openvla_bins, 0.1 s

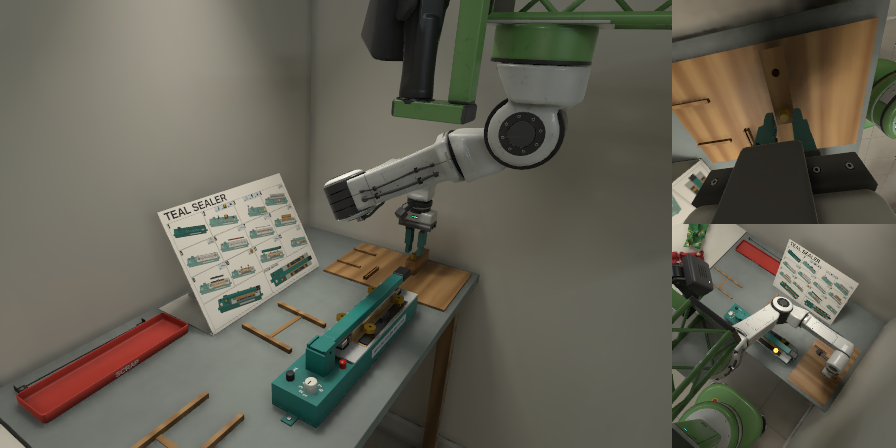R 227 73 1274, -3 93 37, 84 23 -49, 26. Base. Camera 617, 3 -93 -37

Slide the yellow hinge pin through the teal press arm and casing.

128 131 130 128 128 128 69 128 128 128
